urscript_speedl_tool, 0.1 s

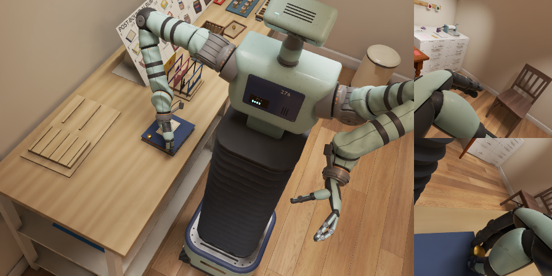R -8 1284 1019, 0 100 1, 22 0 -98, 9, tips 12 27 104, 20 48 105, 5 49 105. L 329 824 466, -81 44 -38, -46 -9 88, 81, tips 13 10 103, 18 -89 104, 3 -89 105. Base. Camera 1322, 9 76 64, 99 -11 0

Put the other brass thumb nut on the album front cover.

speedl(in_tool([0.002, -0.012, -0.001, -0.01, 0.01, 1.48]), a=5) # right
rq_move(255) # right
set_thumb([-0.014, -0.040, 0.020]) # right
set_index([0.010, 0.009, 0.010]) # right
set_middle([0.000, 0.018, 0.007]) # right
speedl(in_tool([-0.001, 0.001, -0.006, 0.00, 0.00, 0.00]), a=5) # left
rq_move(0) # left
set_thumb([0.000, 0.000, 0.000]) # left
set_index([0.000, 0.000, 0.000]) # left
set_middle([0.000, 0.000, 0.000]) # left
set_base([0.000, 0.000, 0.00])
